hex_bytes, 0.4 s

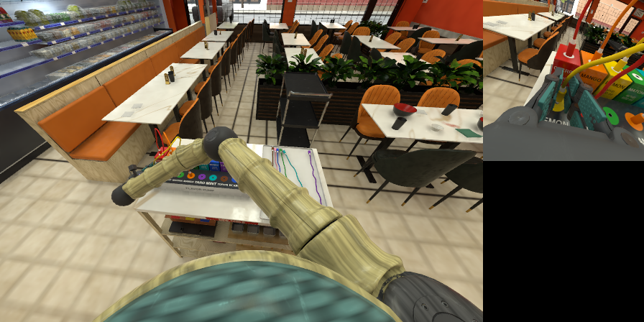R -457 667 599, 10 31 95, 99 0 -10, 14. Base. Head -11 46. Camera 1688, 0 72 70, 100 0 0

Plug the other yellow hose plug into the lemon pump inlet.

7CB80A83A800800800FFF800800800800800
